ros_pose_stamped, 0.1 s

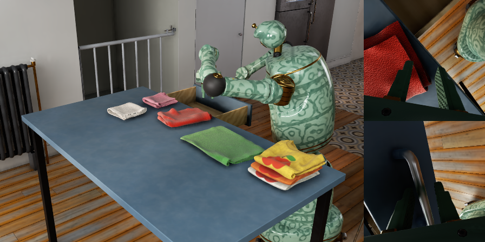R 454 -353 704, 41 57 -71, -42 -57 -71, 30. L 480 114 903, 0 -11 -99, -100 1 0, 34. Base. Camera 166 1906 1553, 22 -89 -40, -97 -24 0
right_pose: {position: {x: 0.4545, y: -0.3532, z: 0.7044}, orientation: {x: -0.879, y: 0.286, z: -0.115, w: 0.364}}
right_gripper: {position: 0.0298}
left_pose: {position: {x: 0.4796, y: 0.1139, z: 0.9026}, orientation: {x: 0.704, y: -0.708, z: 0.039, w: 0.037}}
left_gripper: {position: 0.0335}
base: {forward: 0.0000, left: 0.0000, turn_left: 0.000}

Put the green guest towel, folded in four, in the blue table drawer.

right_pose: {position: {x: 0.4521, y: -0.3566, z: 0.7061}, orientation: {x: -0.879, y: 0.286, z: -0.115, w: 0.364}}
left_pose: {position: {x: 0.4797, y: 0.1139, z: 0.9026}, orientation: {x: 0.704, y: -0.708, z: 0.039, w: 0.037}}
